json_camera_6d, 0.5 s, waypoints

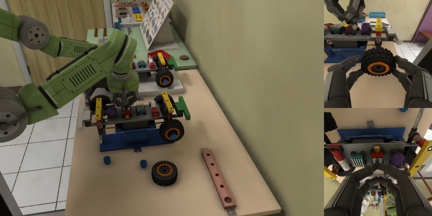R -122 -28 897, -6 48 87, -99 11 -13, 0, tips 18 -6 146, 18 6 145, -18 6 147, -18 -5 147. L -226 -17 1016, 15 85 -50, -99 10 -13, 68, tips 19 43 146, 18 -41 146, -18 -41 146, -18 43 146. Base. Camera 670, 0 -81 -58
{"right": {"position": [-0.122, -0.028, 0.897], "rotation": [0.157, 0.870, -0.468, -0.986, 0.108, -0.129], "gripper": 0.000, "thumb": [0.018, -0.006, 0.146], "index": [0.018, 0.006, 0.145], "middle": [-0.018, 0.006, 0.147], "ring": [-0.018, -0.005, 0.147]}, "left": {"position": [-0.226, -0.017, 1.016], "rotation": [0.056, -0.509, -0.859, -0.987, 0.103, -0.125], "gripper": 0.068, "thumb": [0.019, 0.043, 0.146], "index": [0.018, -0.041, 0.146], "middle": [-0.018, -0.041, 0.146], "ring": [-0.018, 0.043, 0.146]}, "base": [0.000, 0.000, 0.000]}

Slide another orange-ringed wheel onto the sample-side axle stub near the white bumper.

{"right": {"position": [-0.123, -0.018, 0.903], "rotation": [0.155, 0.871, -0.467, -0.985, 0.104, -0.134], "gripper": 0.000, "thumb": [0.018, -0.001, 0.144], "index": [0.018, -0.004, 0.143], "middle": [-0.018, -0.004, 0.142], "ring": [-0.018, 0.005, 0.142]}, "left": {"position": [-0.220, -0.001, 0.993], "rotation": [0.057, -0.510, -0.858, -0.987, 0.102, -0.126], "gripper": 0.053, "thumb": [0.018, 0.022, 0.143], "index": [0.018, -0.006, 0.137], "middle": [-0.018, -0.007, 0.138], "ring": [-0.018, 0.005, 0.136]}, "base": [0.000, 0.000, 0.000]}
